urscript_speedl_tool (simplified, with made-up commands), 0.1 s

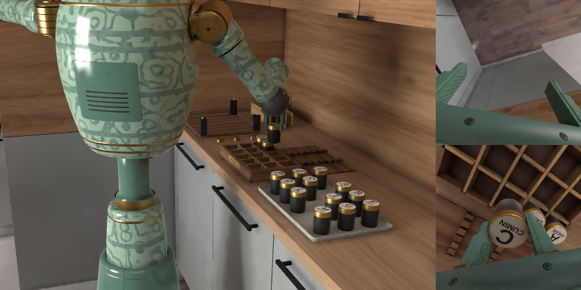R 211 530 1908, 1 100 0, -89 1 45, 47. L -530 310 2082, 0 100 0, -98 0 20, 110. Base. Camera 674, 0 30 95, 100 -1 0

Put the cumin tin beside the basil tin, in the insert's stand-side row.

right: speedl(in_tool([0.004, -0.001, 0.102, 0.00, 0.00, 0.00]), a=5)
right: rq_move(161)
left: speedl(in_tool([0.000, 0.000, 0.000, 0.00, 0.00, 0.00]), a=5)
left: rq_move(0)
set_base([0.000, 0.000, 0.00])
